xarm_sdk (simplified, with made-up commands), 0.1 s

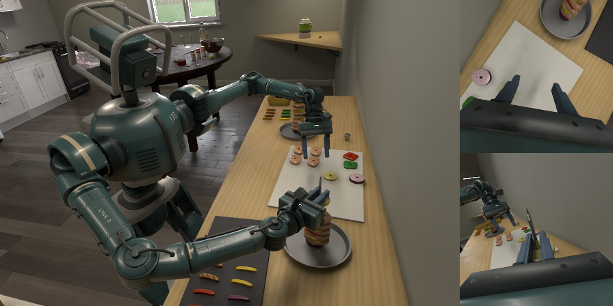R 547 169 193, 16 99 -2, 99 -16 -1, 14. L 432 416 152, 25 -32 -91, -79 -61 0, 65. Base. Camera 764 -464 704, -56 67 -50, 80 60 -9
right.set_servo_cartesian([547.2, 169.1, 192.7, -164.7, -88.5, 65.5])
right.set_gripper_position(110)
left.set_servo_cartesian([432.0, 415.9, 151.9, 179.9, -24.0, -52.2])
left.set_gripper_position(503)
base.move(0.0, 0.0, 0.0)

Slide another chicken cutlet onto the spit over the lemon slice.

right.set_servo_cartesian([547.2, 168.6, 156.9, -166.3, -88.3, 67.1])
left.set_servo_cartesian([414.0, 459.7, 123.2, 180.2, -22.9, -57.8])
base.move(-0.1, 0.0, 0.0)
